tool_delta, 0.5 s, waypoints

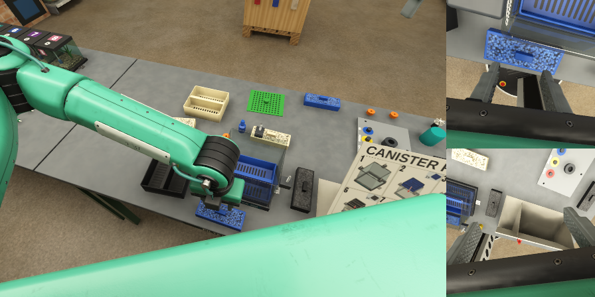R 382 164 414, 0 100 0, 98 0 19, 110. L -14 523 185, 0 100 0, 97 0 -25, 54. Base. Camera 629, 0 83 56, 100 0 0

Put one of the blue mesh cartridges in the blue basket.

R500500500500500500500 L504506563500500508500 B500500500
